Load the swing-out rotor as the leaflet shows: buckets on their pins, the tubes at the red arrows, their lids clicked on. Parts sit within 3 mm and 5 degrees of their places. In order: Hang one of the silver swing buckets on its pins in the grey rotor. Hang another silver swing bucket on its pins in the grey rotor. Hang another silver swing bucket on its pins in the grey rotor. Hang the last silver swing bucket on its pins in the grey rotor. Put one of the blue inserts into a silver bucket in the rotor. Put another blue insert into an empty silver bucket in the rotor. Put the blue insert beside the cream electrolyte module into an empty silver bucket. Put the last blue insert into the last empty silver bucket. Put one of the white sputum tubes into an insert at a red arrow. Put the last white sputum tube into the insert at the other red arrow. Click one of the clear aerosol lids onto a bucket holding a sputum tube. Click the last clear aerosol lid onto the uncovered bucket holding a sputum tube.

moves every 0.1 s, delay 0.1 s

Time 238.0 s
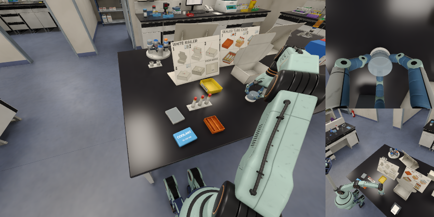C550 R649620378501600500514500599046t500470646i527517646m472516646e596552310 E483550

hold
R499487500501499500500
R497472499504498499500
R490461495510496496500
R481457491514495493500
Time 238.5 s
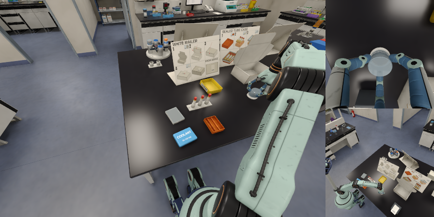C550 R648612378502600505511495599046t500470646i527517646m472516646e594548308 E483550

R472461488516495491500
R465470486516494490500
R457479483516493490500
R450485480515492490500i464476475
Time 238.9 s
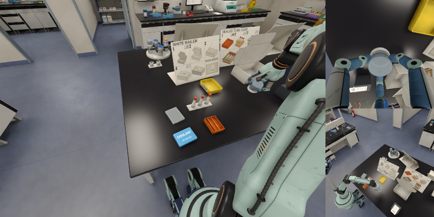C550 R635596373515594530500470595046t500470646i527517646m472516646e575523291 E483550

R443490477511491492500
R438495476507490495500
R437496480502489498500
R437496484498489500500
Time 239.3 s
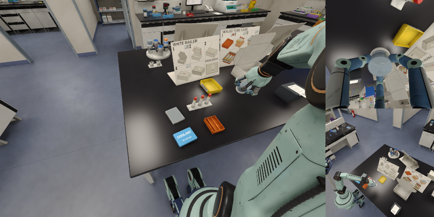C550 R609592364519586547482456588046t500470646i527516646m473516646e554510269 E483550

R437496489497489502500
R434495493497488503500
R435494499497487503500
R436494503498487503500
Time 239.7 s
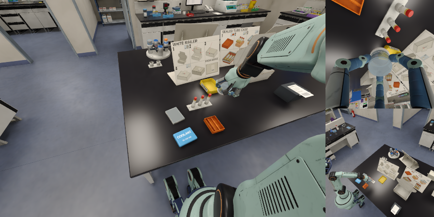C550 R577589360509588547466458584046t500470646i527516646m473516646e546507253 E483550

R435494502497488505500
R434493498495488507500
R435493492496488506500
R435493487497489505500
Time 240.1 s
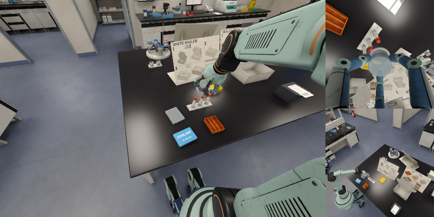C550 R552586360496590544455459580046t500470646i527516646m473516646e547506250 E483550

R437493482499491504500
R443494481500493503500
R456495484501495502500
R472497490501497501500
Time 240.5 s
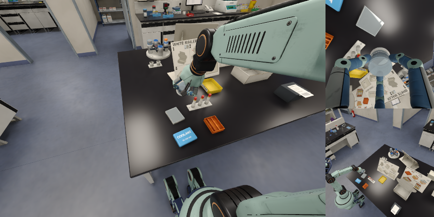C550 R526583352488589543448457574046t500470646i527516646m473516646e551506244 E483550

R486499495
hold
R499500500
hold
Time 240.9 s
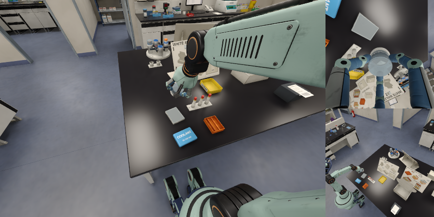C550 R520583350487589544447456573046t500470646i527516646m473516646e553506242 E483550

hold
B498501496
Ri464475476m537480477 B496503488
B493505478
B490507469
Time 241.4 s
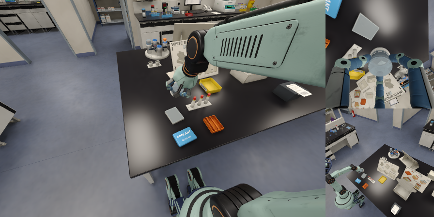C550 R520583350486589543447457573046t500470646i527516646m473516646e552506242 E483550

B487509462
B485511454
Ri462478475m535477477 B483512447
B481513441
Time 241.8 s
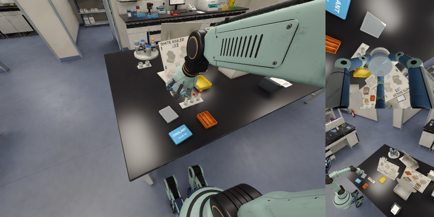C550 R520583350486589543447457573046t500470646i528514646m474518646e552506242 E483550

B479515435
B477517431
B476518427
R500500500500500499500i462479475m534476477 B475518423
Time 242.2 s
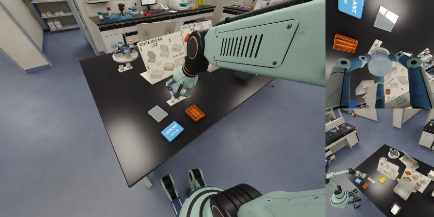C550 R520583350486589543447456573046t500470646i528514646m474518646e553506242 E483550

B475519421
B475519420
B475520419
B475519421
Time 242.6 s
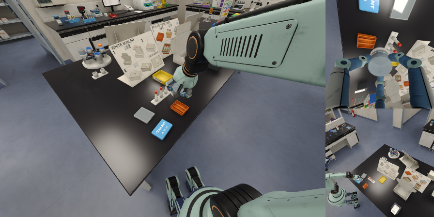C550 R520583350487589543446457573046t500470646i528515646m473517646e553506242 E483550

B475518424
Ri462479475 B476518425
B477517427
B479516434
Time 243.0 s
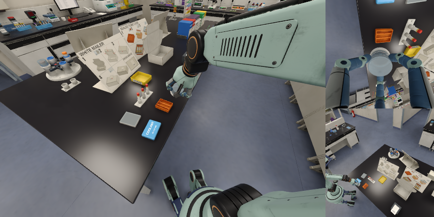C550 R520583350487589543446457573046t500470646i527515646m473517646e552506242 E483550

B481514440
B483512446
B484511453
B486510459
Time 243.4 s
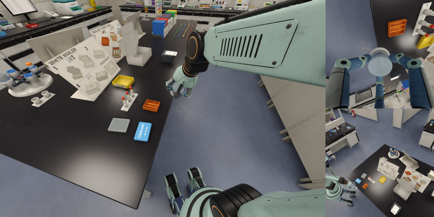C550 R520583350487589543446457573046t500470646i527517646m472516646e553506243 E483550

B489507467
B492505475
B495503484
B498502492
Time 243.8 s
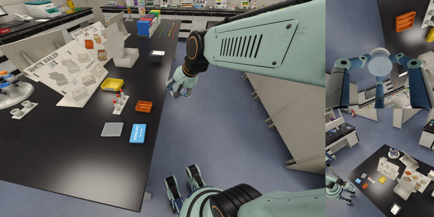C550 R520583350487589543446457573046t500470646i527517646m472516646e553506243 E483550

B498501496
B495502492
Rt500530486i464477476 B491504484
B487506476
